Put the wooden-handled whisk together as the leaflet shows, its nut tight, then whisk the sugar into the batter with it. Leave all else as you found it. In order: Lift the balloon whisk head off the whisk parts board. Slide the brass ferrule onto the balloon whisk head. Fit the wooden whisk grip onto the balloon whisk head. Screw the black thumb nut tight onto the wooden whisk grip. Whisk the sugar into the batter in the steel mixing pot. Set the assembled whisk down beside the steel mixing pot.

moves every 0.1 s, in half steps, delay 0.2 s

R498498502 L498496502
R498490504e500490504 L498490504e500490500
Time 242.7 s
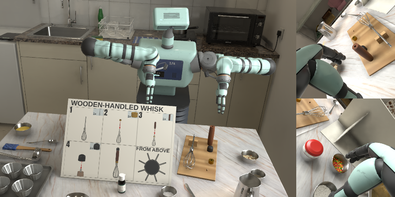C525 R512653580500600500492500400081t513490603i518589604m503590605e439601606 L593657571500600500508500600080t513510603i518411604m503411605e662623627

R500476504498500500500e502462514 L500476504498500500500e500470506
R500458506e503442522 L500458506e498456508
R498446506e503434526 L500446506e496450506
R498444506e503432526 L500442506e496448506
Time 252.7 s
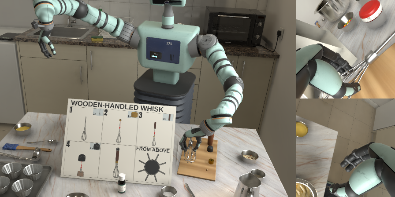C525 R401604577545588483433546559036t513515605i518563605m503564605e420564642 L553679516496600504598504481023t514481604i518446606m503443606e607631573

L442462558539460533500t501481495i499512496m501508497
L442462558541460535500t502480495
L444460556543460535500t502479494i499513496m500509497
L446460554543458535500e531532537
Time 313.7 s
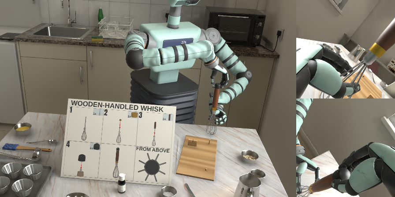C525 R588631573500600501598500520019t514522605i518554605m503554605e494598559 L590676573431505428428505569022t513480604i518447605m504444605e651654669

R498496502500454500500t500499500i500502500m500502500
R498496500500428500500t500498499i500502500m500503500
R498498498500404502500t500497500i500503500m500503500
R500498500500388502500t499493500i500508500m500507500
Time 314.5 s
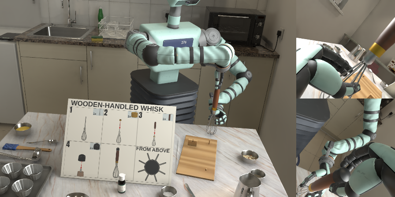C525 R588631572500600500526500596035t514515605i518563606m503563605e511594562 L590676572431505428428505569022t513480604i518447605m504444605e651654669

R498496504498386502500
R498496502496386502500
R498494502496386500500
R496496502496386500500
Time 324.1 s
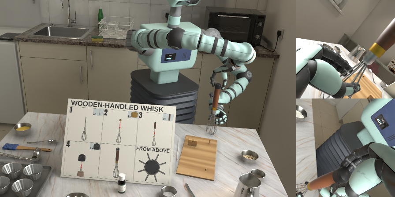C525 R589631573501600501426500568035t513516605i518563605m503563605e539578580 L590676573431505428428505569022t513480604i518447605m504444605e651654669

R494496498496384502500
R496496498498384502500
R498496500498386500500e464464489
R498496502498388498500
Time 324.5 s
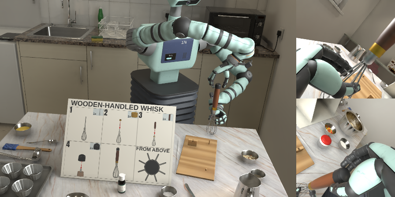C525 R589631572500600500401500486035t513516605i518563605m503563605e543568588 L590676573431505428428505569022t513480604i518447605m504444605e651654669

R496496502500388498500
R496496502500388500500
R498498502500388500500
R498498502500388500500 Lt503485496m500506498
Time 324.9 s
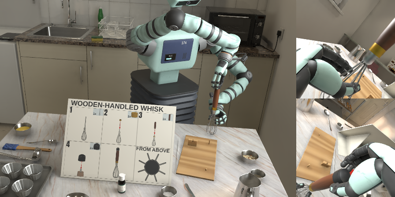C525 R589631572500600500448500415035t513516605i518563605m503563605e532560584 L590676573431505428428505569022t513480604i518447605m504444605e651654669

R496496502502388500500
R496496502502388498500
R496498500502388498500
R494498500502390500500
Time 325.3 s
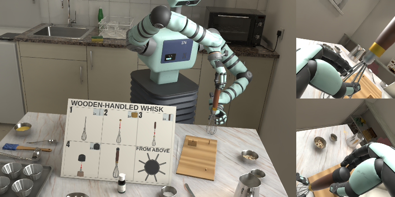C525 R589631573499600500533500405035t513516605i518563605m503563605e515558576 L590676573431505428428505569022t514480604i518446605m504444605e651654669

R494498498502402500500 Lt501486497
R498498498502420498500
R500498498502456498500
R500498498502486498500
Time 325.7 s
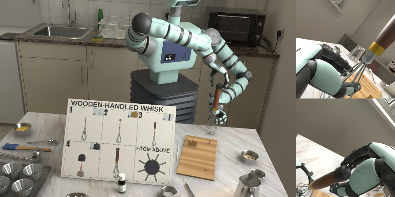C525 R588631573499600499592501460035t513516605i518563605m503563605e498565568 L590676573431505428428505569022t514480604i518446605m504444605e651654669

hold
R498498502502502500500
R498498502t500505500i500498500m501497500
R502498498t500507500i500496500m501495500
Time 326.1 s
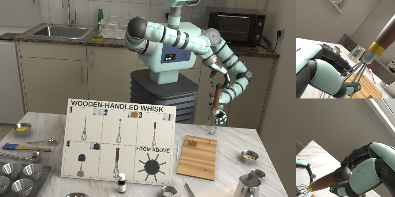C525 R589631573500600499598499480035t513516605i518563605m503563605e495568566 L590676573431505428428505569022t514480604i518446605m504444605e651654669

R504500496502500502500
R502500498t500506500i500496500m500495500
R500498500t500505500i500496500m500495500
Rt500502500i500496500m500495500 Lt500486496
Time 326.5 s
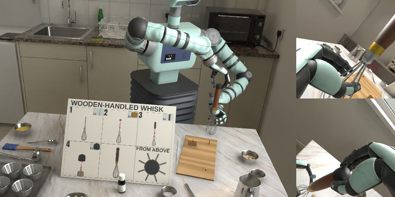C525 R589631572500600500598501480026t513521605i518560605m504559605e496568566 L590676573431505428428505569022t514480604i518446605m504444605e651654669

Rt500505498i500498499m500499499
Rt501517495i500492498m500496498
R498498502500504498500t503527489i499486495m500493497
R498496502500522498500t503528488i499483494m500490496
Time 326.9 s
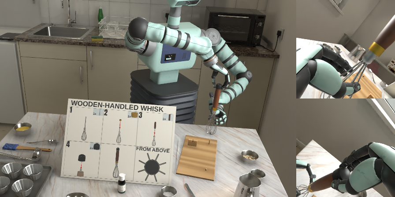C525 R589631572499600501598501480021t513523605i518557605m504556605e496568566 L590676573431505428428505569022t514480604i518446605m504444605e651654669

R498496502500546500500t503527488i499482494m500489496
R498498502500578502500t502523490i500484495m501490496
R500496504500602502500t502525490i500483495m501489496
R500496504498614502500t502526489i499483494
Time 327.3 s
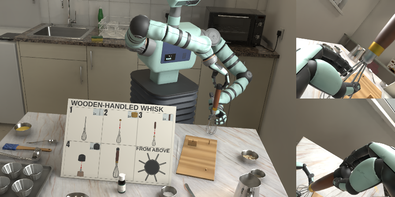C525 R589632572500600501590501455018t513526604i517557605m503557605e497566567 L590676573431505428428505569022t514479604i518446605m504444605e651654669

R498496504498616502500
R498496502498616502500t504527488
R496498502498614502500
R496496504498600502500
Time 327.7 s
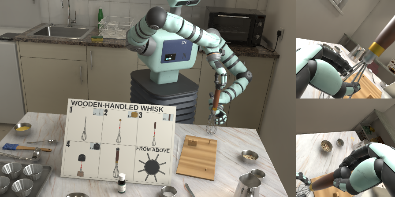C525 R589631572500600502525502403018t512526604i518556605m503557605e514558575 L590676573431505428428505569022t514480604i518446605m504444605e651654669

R496496504498582502500e561516528
R496496504500548502500 Lt499487497
R496496504500516502500
Rt503524490i499485495m500490496
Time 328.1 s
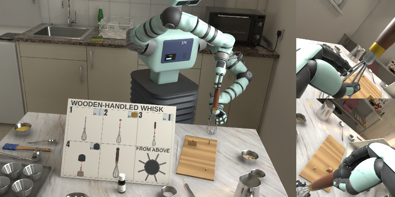C525 R589631572500600501458501409018t513526604i518556605m504556605e530559583 L590676573431505428428505569022t514480604i518446605m504444605e651654669

R496496502t503519493i500489497m500492497
hold
hold
R498496500t502519493
hold
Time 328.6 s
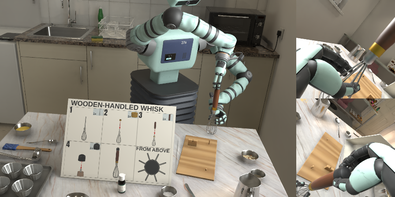C525 R589632572499600501455500411018t513525604i518556605m503556605e531559584 L590676573431505428428505569022t513480604i518446605m504444605e651654669

R496496500
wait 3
R498496502500500498500 Lt501479494i499514496m500509497
R498494502500502498500t502520493i498488496 Lt503471489i499519493m500512496
R496494500500514498500 Lt503470488m500512495
R498496500500532500500
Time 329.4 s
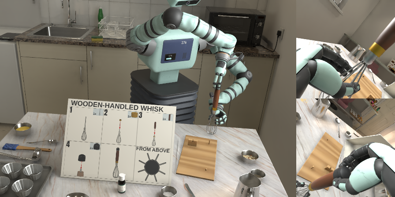C525 R589632572500600501455500411018t513525604i519556605m503556605e531559584 L590676573431505428428505569022t513480604i518446605m504444605e651654669

R498496500500554500500 Li499519492
R498496500500570500500
R498496500500576500500t502522492i500487496m501491497
R498494502500576500500t502525490i500485495m501490496
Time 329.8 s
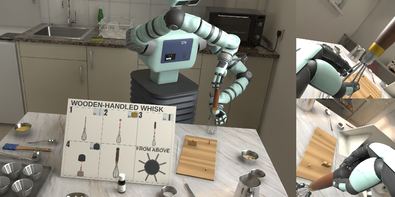C525 R589631572500600501435501424019t513525604i517556605m503556605e535561586 L590676573431505428428505569020t513478604i517447605m503444605e651654669

R496494502500576500500t503527488i500483494
R494494500500576500500t503529487i499482494m501489496
R496496500500576500500t503526489i499485495m501490496
R496496500500574500500t503525490i499486495 Lt502471489
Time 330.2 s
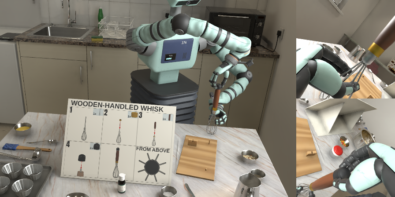C525 R589632572500600501404501474018t513525604i518556605m503556605e542567588 L590676573431505428428505569020t513479604i514447605m503444605e651654669

R494496500500566500500t503520493i499489497m500492497 L498498500500500500500
R494494502500554500500
R496494502500532500500t505521493 L498498502
Rt506524490i499487495m500490496
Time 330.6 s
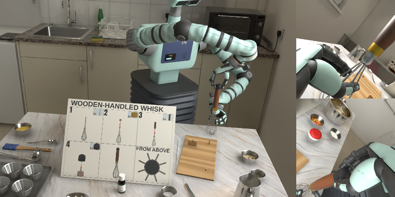C525 R589632571500600500404500529019t511525604i518555605m504557605e544573587 L590676573431505428428505570020t513479604i514447605m503444605e651654669

Rt507527489i499485495m500489496
Rt508530487i499484494m500488495
hold
Rt508529487
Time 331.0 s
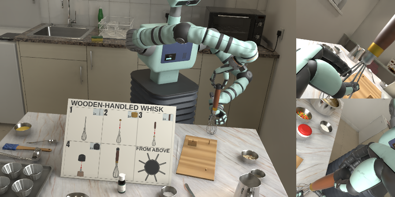C525 R589632571500600500409500542019t510525604i518555605m503557605e544575586 L590676573431505428428505570020t513479604i514447605m503444605e651654669

R492494502 Lt501472489
hold
hold
hold
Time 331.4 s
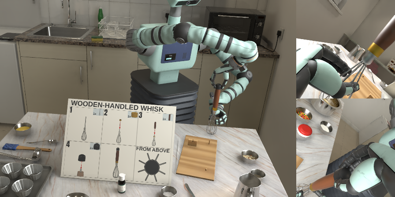C525 R589632571500600500409500542018t511525604i518555605m502556605e544575586 L590676573431505428428505570020t512479604i514447605m503444605e651654669

R496492502500512500500t509534482i499480491m502486494
R494492502500528500500t509535482i499479491
R492492504500546500500t509535481
R492492504500558500500e471526463
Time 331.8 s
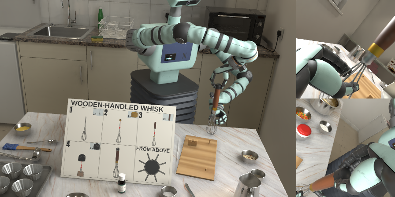C525 R589631571500600500411500545018t511525604i517555605m503556605e544575585 L590676573430505428428505570020t512479604i514447605m503444605e651654669

R492494502500564500500m500486494e463530457
R494494502500564498500e461522459
R494492504500558498500
R494492506502548500500
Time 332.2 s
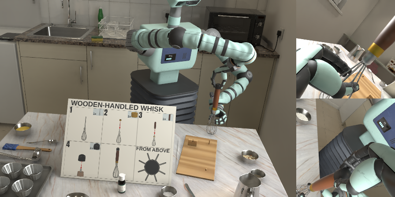C525 R588632571500600500436500577018t510525604i516555605m504557605e538580578 L590676573430505428429505570020t512479604i514447605m503444605e651654669

R496492504502528500500t512535481m500485493
Lt501472489i502520491
hold
Rt515535481
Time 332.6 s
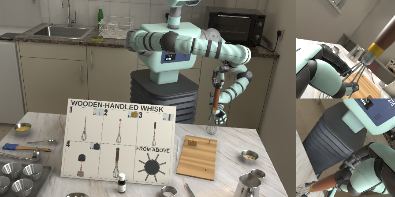C525 R588631572500600500464500593018t508526604i516555605m504557605e530583572 L590676573430505429429505570020t512478604i514446605m503444605e651654669

R496492502500504500500
R496492502500514498500
R496492504500526498500
R494492504500544500500
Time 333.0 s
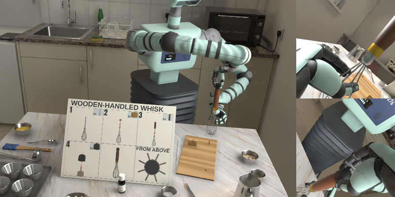C525 R588631572500600500465500594018t509525604i517555605m503557605e530583572 L590676573430505429429505570020t511478604i513446605m502444605e651654669

R494492504500558500500
R494492504500556498500
R496492504500546498500t515536480m500487494
R496492502502528500500
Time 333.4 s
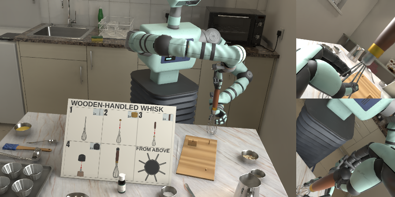C525 R588631572500600499495501600018t509525604i516555605m503556605e522586567 L590676573430505429429505570020t511478604i513446605m502444605e651654669

R498492502502512500500 Li503522491
Rt518536480
Lt501473490i502521492m501513494
Li497518493
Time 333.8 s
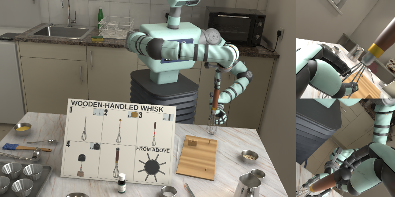C525 R587631572500600500516500599017t507526604i516555605m502556604e516588564 L590675573430505429429505570020t511478604i515446605m503444605e651653669

Li495516494
R498494502500508498500
R498494502500520500500t519536479m501487495 Lt502474491i496518493
R496494504498534500500e470516489
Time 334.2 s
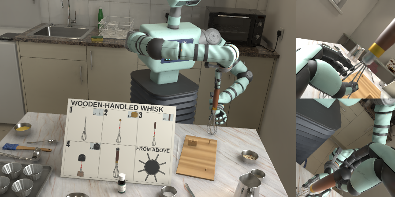C525 R587631572500600500516500599017t507526604i517555605m502555604e516588564 L590676573430505429429505570020t511477603i521446606m503443606e651653669

R496494504498550500500
R496494504500554498500
R498494502502550498500 Lt504474490i497519492m501515493
R498492502502536498500
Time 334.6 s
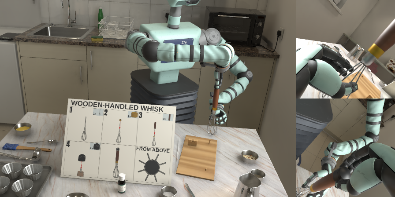C525 R587631573500600499539501592017t509526604i517555605m502555604e509591562 L590676573430505429429505570020t510477603i519446606m503443606e651653669

R498492502500518500500
Lt505475491i500521492
hold
hold
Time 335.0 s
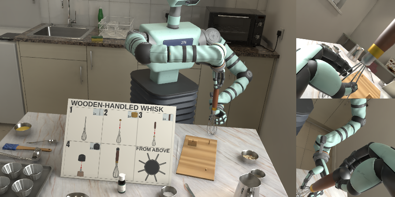C525 R587632573500600500560500580017t508526604i517555605m502555604e503592560 L590676573430505429429505570020t510477603i517446605m503443606e651653669

Li495518493
hold
R500496500
Lt504474491i495519492
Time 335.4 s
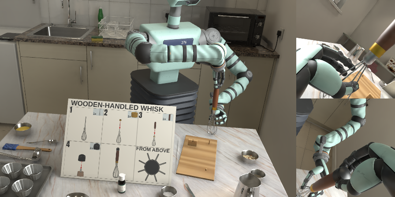C525 R587631573500600500560500580017t508526604i517555605m502555604e503592560 L590676573430505429429505570020t513477603i523447606m503443606e651653669

R500494502
hold
Lt505474491i498520492
R498494502500502500500t519534481m501490496
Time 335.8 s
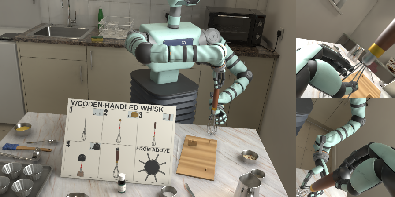C525 R588631573500600500560500580017t508526604i517555605m502555604e504592560 L590676573430505429429505570020t512477603i519446606m503443606e651653669

R498494502500492500500t519531484i500482493m501491496
R498494502500480500500t518528487i499484494m501492497
R500494500500468500500t516526488i499485494m501493497
R500494500500460500500t514524490i498485495m501494498
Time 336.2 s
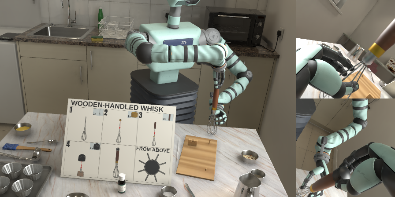C525 R587631573500600500555500584017t510526604i518556605m502554604e505592561 L590676573430505429429505570020t512477604i522447606m503443606e651653669

R498494502500462500500t513523490i499486495 Lt506474490i495520491
R498494502500470500500t511522491m501495498
R498494502498484500500t510521492
R498494502498496500500t508520492
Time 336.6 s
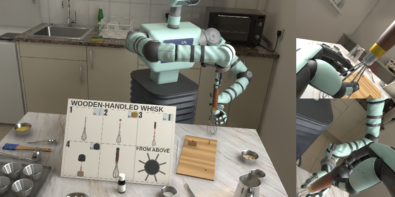C525 R588631573500600501528499596017t515526604i517557605m503554604e512590562 L590676573430505429429505570020t513478604i521447605m503444605e651653669

hold
Rt507520492i499486496m500497499
Rt505515495i499489497 Lt506475491i497518492m501513493
Rt502505499i500496499m500499500 Lt506478493i497516493m501512494
R498494502500500500500t500499500i500501500m500501500 Lt505481495i498514495m500511495
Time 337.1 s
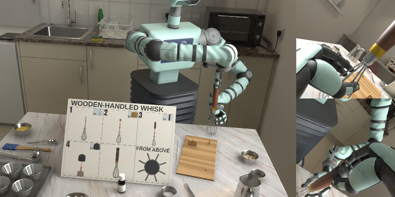C525 R588631573500600500523500597017t516526604i517557605m503553604e514589563 L590676573430505428429506570020t513478604i520447605m503444605e651653669

R498494502500496500500t501499500 Lt505482495i499512496m500510496
R498494502500488500500t501499500i500502500m500502500 Lt504482495i499510496m500509496
R498496502500468500500t501499500i500502500m500503500 Lt505483496i499509497
R498498500498444500500t500493499i500506500m500506500 Lt504484496m501508497
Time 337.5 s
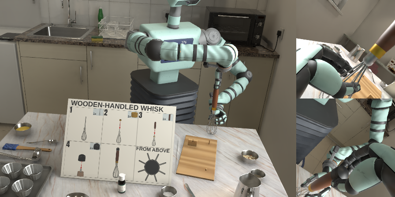C525 R588631573500600500520500598021t515523605i517559605m503555604e515589563 L590676573431505428428506570021t514480604i518448605m503445604e651654669

R500498500498420500500t499487499i500511500m500512500 Li499509497
R500498502500402500500t498488500m500511501 Lt503484496
R500496502500396500500i501505500 Lm500507497
R500496502498394500500t498497500i501500500 Lt501485496i500509497
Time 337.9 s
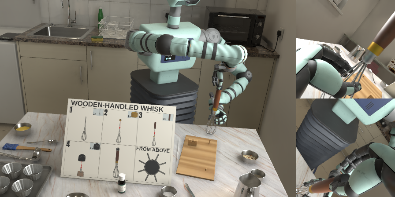C525 R588631572500600500471500596038t515515604i517567605m503563605e525585569 L590676573431505428428505569021t516480604i517448605m504446604e651654669

R498496504496394500500m501501500
R496496502496394500500
R496498502498394500500 Lt500485497i500508498m500506497
R498498502498392502500
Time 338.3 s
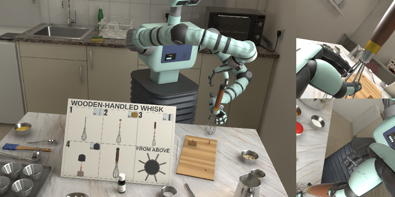C525 R588631572501600500411501546046t513510604i518569605m503568605e541576583 L590676573431505428428505569021t516480604i518448605m503446604e651654669

R498496500498392502500
R498496500498394500500
R496498502500394500500
R498496502500394500500e455472479
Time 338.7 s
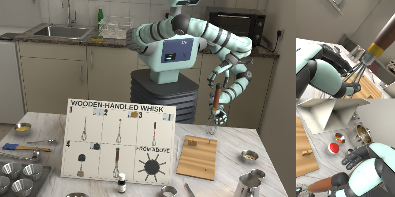C525 R589631572500600500406500465046t513510604i518569605m504568605e542566588 L590676573431504428428505569021t514480605i518448605m503445604e651654669

R498496502500396500500
R498496502500396498500
R498496504500396498500 Lt500486496i499509497
R496498504500398500500 Lt499486496
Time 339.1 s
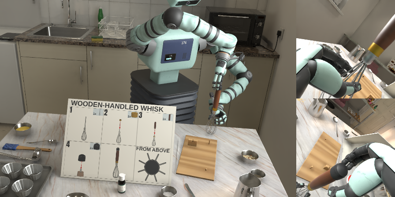C525 R589631572499600500461499408046t513510604i518569605m504568605e532559584 L590676573431505428428505569021t515480605i518447605m503445604e651654669

R496498502500410500500
R496498502502428500500
R498496500502458498500
hold
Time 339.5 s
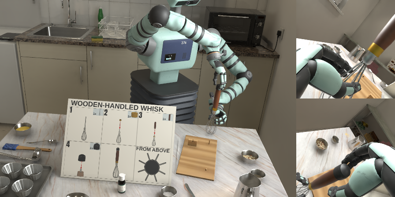C525 R589631573499600499533499406046t513510604i518569605m504568605e517557577 L590676573431505428428505569021t514480604i517448605m503445604e651654669

R498498500
hold
hold
R498498500500500500500
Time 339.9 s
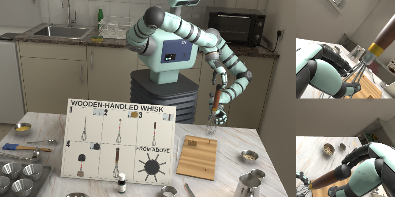C525 R589631573500600500545500410046t513510604i518569605m504568605e511558574 L590676573431505428428505569021t514480604i517448605m503445604e651654669

Rt500505500i500495500m500495500
R498500500 Lt498485497m501506498
R500502500t500505500i500495500m500495500
Rt500504500i500495500m500495500
R498498500t500504500i500495500m500495500
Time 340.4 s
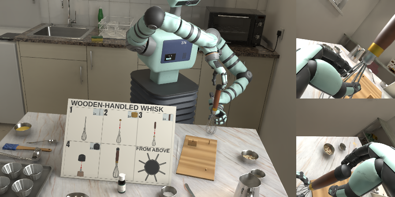C525 R589631573500600500545500410040t513513604i518565605m504565605e512558574 L590676573431505428428505569021t514480604i517448605m503445604e651654669

Ri500495500m500495500
Rt500504500i500495500m500495500
Rt500504500i500495500m500495500
Rt500504500i500495500m500495500
